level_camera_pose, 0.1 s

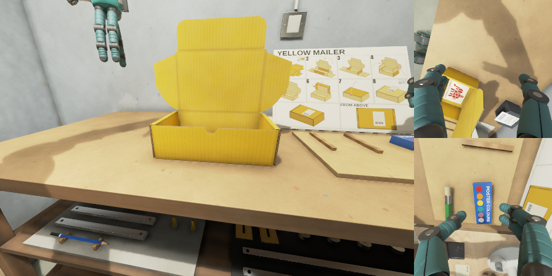R 512 46 352, 1 100 0, 1 0 100, 59, tips 0 -39 146, 12 37 147, -12 37 147. L -225 -50 441, 0 100 0, -29 0 96, 126, tips 0 75 145, 12 -74 147, -12 -74 147. Base. Head 10 20. Camera 159, 0 34 94, 100 0 0
R628511338501600500501500600059t500500500i500500500m500500500 L444487360500600500471500596126t500500500i500500500m500500500 B500500500 E500500

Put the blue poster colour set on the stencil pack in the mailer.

R630512338501600500501500600079t500490500i500511500m500510500 Lt500499500m500500501
